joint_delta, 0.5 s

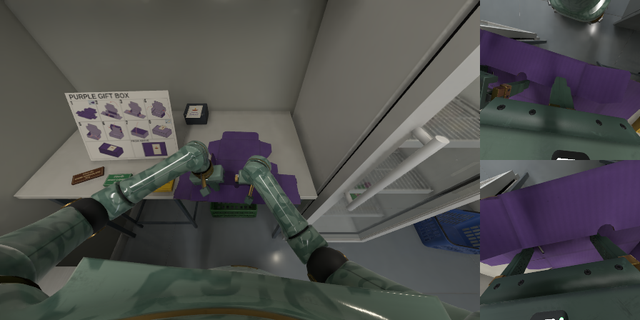R joints 21 -6 -36 85 26 -103 65, 460 -14 878, 37 2 -93, -5 100 0, 110. L joints 35 31 -52 102 82 -105 88, 406 126 903, 4 -21 -98, -7 98 -21, 0. Torso joints 436. Base. Head 5 52. Camera 104 7 1467, 62 6 -78, 9 -100 0

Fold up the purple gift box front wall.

R502498503499502495499499 L503498499496503499500505 T499 B500500499 E501500
